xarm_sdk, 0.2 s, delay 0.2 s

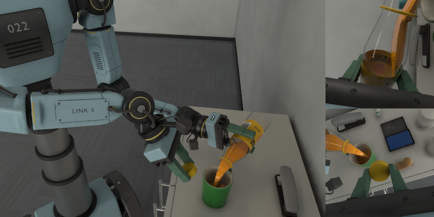R 521 211 168, 44 36 -82, 64 -77 0, 38. L 538 424 152, 93 36 7, -2 26 -97, 60. Camera 842 -79 674, -66 46 -60, 58 82 -1
right.set_servo_cartesian([520.8, 210.9, 167.8, 179.9, -34.6, 39.6])
right.set_gripper_position(294)
left.set_servo_cartesian([537.7, 424.2, 151.8, -85.6, 14.3, -67.6])
left.set_gripper_position(464)

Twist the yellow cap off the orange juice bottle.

right.set_servo_cartesian([520.7, 210.8, 167.9, 179.9, -34.6, 39.6])
right.set_gripper_position(220)
left.set_servo_cartesian([538.8, 419.0, 160.4, -84.4, 18.9, -67.2])
left.set_gripper_position(391)
